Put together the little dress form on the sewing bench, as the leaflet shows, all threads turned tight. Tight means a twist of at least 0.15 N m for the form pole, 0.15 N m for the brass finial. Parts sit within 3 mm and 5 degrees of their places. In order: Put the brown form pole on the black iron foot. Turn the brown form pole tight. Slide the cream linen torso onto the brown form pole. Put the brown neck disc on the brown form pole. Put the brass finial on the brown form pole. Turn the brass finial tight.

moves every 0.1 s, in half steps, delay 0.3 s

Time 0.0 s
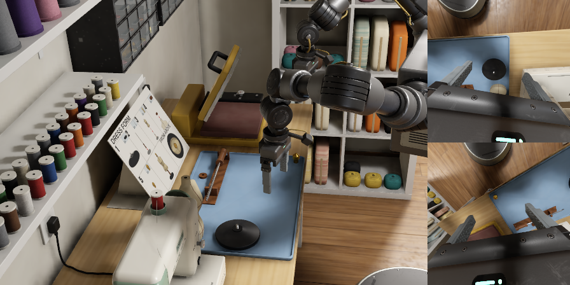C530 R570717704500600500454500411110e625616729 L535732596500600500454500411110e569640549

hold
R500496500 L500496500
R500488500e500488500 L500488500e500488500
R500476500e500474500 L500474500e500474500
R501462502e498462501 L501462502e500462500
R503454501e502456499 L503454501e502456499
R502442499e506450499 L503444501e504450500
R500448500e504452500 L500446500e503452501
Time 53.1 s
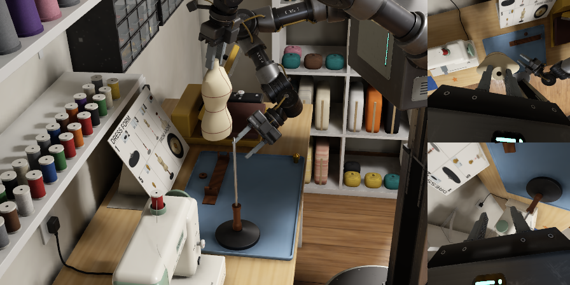C530 R511737649424554462565569468050e519660720 L498648611479597515561501580027e568585571

hold
hold
hold
hold
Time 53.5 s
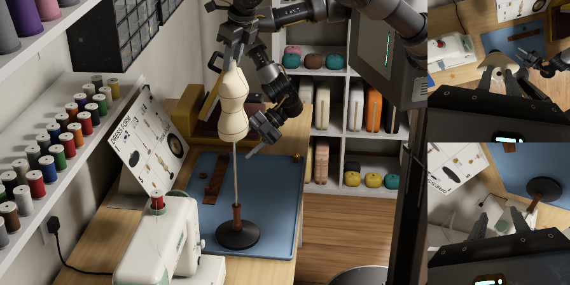C530 R511737649424554463565569468050e519660720 L506650610480597516561500579027e573584563

hold
R486510520511494498500e502508548 L501510502498500501500
R473520540522486498500e512524596 L501522502
R466526551528482497500e522540613 L502526503
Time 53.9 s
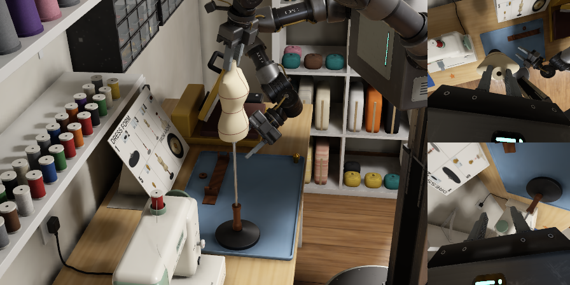C530 R511737649424553463565569468050e519660720 L507650610480597516561500579027e573584563

R471526548530478496500e526538599 L500526504
R472524546532476495500 L501536502
R474526542532476495500 L502550496
R475526539532476495500 L501570494
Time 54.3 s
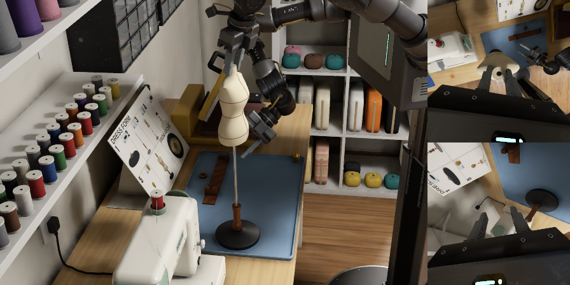C530 R507740655428559464568571481050e521665734 L507653610479597515561501579027e572585562

R474526537531476493500 L501586497
R473526540531474493500e494466506 L500596500
R474528542528474492500e493464504 L501596502
R474528542528474492500 L501594502
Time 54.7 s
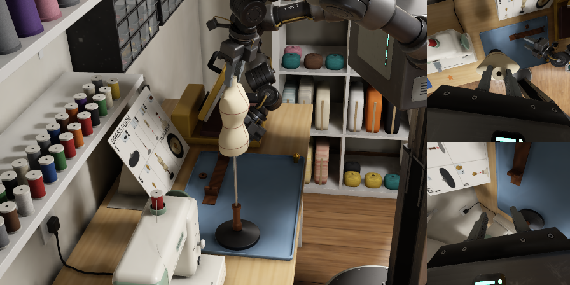C530 R501746664436569466571570509050e523665745 L507663610479597515561501579027e569591559

R473526540528474492500 L503596501
R476526538527474490500 L503596498
R475526536527472490500e501498506 L502594499
R476530538526472489500e501502502 L502590499
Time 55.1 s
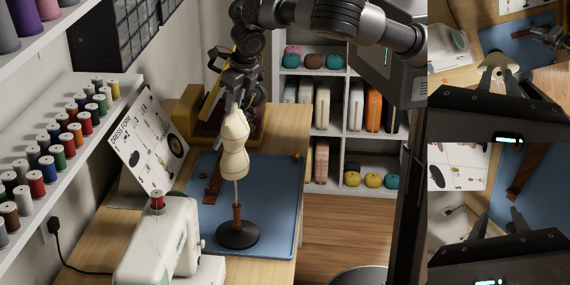C530 R496751672445578471570562536050e522659746 L506683610479597515561501579027e563602556

R476530538526472489500e498498497 L501582502
R477528535525472487500e496500486 L501560502
R479528534523470488500e498508489 L502534499
R479528534522470486500e497508483 L502514499
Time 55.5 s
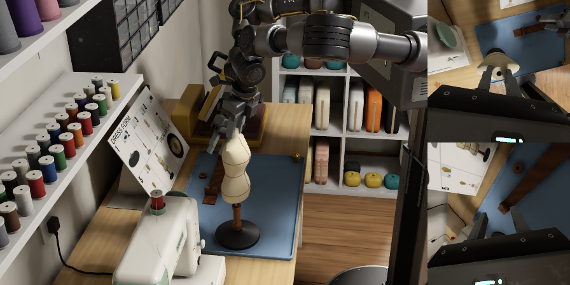C530 R490758680457588478563547562050e522657746 L507705610479597515561501579027e557617555

R479530534522470486500
R478530530521472485500
R480534529521470485500e496520467
R482536525520470483500e498526462
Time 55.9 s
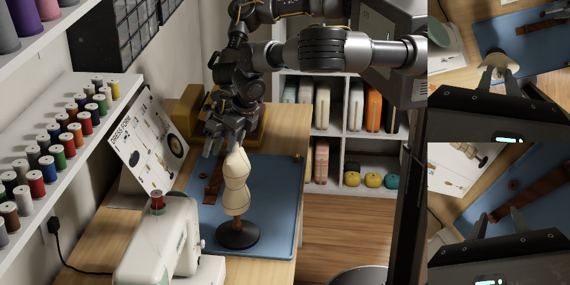C530 R485764687470594485551529581050e521658742 L507712610479597515561501579027e556620555

R484538524520470483500e500532453
R489534516516472483500e498534447
R494532513514476484500
R498524508510484489500
